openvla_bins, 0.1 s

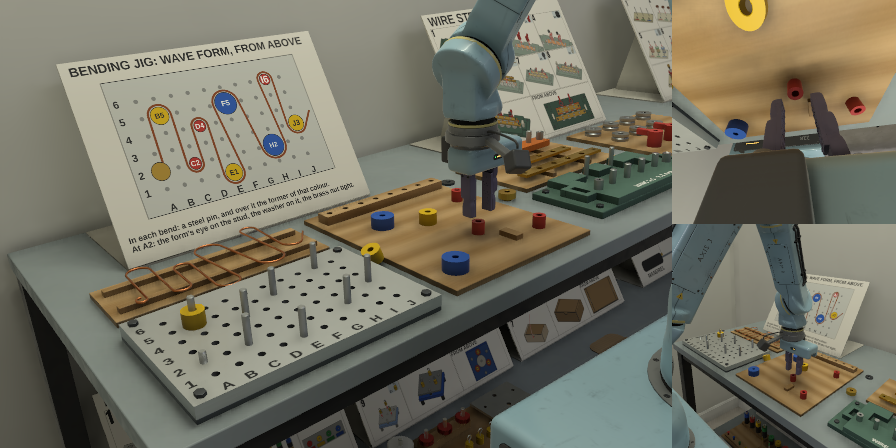R 185 -23 891, 7 93 36, 80 -27 54, 27. Camera 368, -6 -93 -37

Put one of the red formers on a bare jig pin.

128 132 129 128 128 128 88
